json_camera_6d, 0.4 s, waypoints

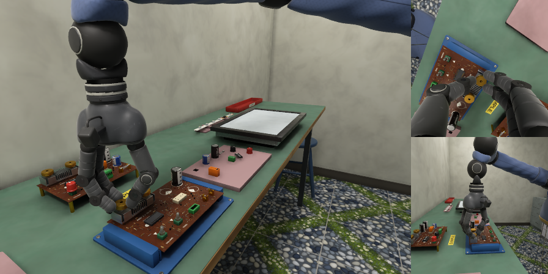R -151 110 434, 1 95 32, -100 -2 9, 13, tips 0 -18 177, 15 17 178, -15 18 178. Camera 311, -1 -95 -31
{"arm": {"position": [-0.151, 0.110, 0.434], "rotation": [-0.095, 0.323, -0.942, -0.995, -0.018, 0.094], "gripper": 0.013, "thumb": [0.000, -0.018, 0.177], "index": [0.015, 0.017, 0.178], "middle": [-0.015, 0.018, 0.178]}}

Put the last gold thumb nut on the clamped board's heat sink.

{"arm": {"position": [-0.150, 0.111, 0.432], "rotation": [-0.123, 0.323, -0.938, -0.992, -0.033, 0.119], "gripper": 0.009, "thumb": [0.000, -0.017, 0.176], "index": [0.015, 0.017, 0.177], "middle": [-0.015, 0.017, 0.178]}}
